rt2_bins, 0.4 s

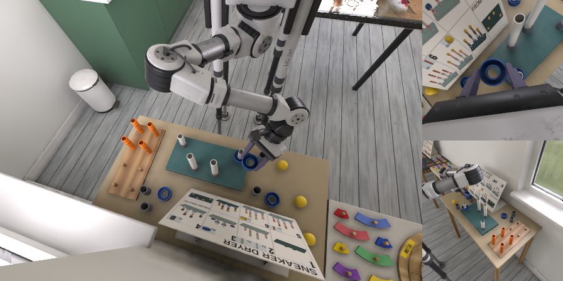R 610 54 170, 43 -38 -82, -67 -74 -1, 56. Base. Camera 853 -4 815, -41 -13 -90, -19 98 -6

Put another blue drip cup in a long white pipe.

0 141 60 153 128 129 85 157 128 128 128
